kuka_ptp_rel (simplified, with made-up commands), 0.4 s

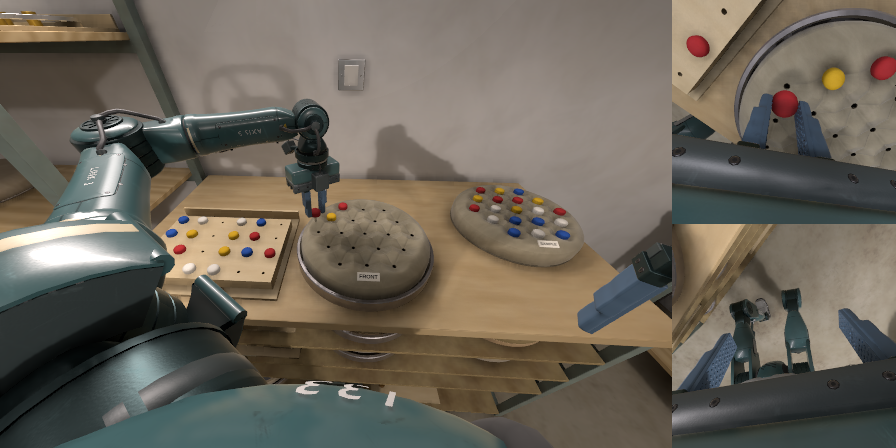R joints 119 44 -87 122 -60 98 -100, 323 -141 272, 0 0 -100, 0 -100 0, 110. L joints 103 70 -99 105 -84 93 -77, 426 357 144, -1 1 -100, 92 -39 -1, 26. Torso joints 355. Base. Head 36 40. Camera 98 50 473, 62 45 -64, 59 -80 0

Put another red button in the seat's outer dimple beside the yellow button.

L: PTP_REL {A1 -0.16, A2 -0.55, A3 0.05, A4 -0.27, A5 0.01, A6 -0.12, A7 0.27}
L: GRIP(0.0)
